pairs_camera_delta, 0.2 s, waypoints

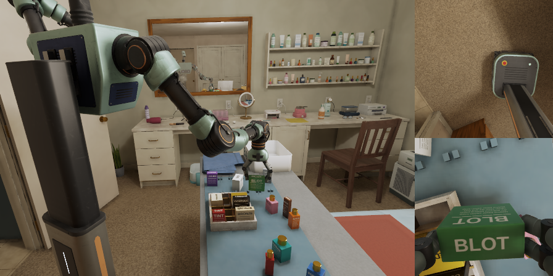R 229 183 1026, 4 95 30, 98 2 -19, 68, tips 0 -45 145, 12 40 147, -12 41 147. L -526 -266 1194, 3 95 30, 89 11 -45, 126, tips 0 75 145, 12 -74 147, -12 -74 147. Base. Camera 633, -3 -95 -30

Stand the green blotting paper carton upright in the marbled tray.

R: position x=-37 y=-14 z=-2 rotation rx=-0.3 ry=-4.9 rz=-1.0 grip=-15 thumb thumb_x=+0 thumb_y=+8 thumb_z=+0 index index_x=+0 index_y=-8 index_z=-1 middle middle_x=+0 middle_y=-7 middle_z=-1 | L: position x=+0 y=+0 z=+1 rotation rx=+0.0 ry=+0.0 rz=-0.1 | base forward=+0 left=+0 turn_left=+0.0
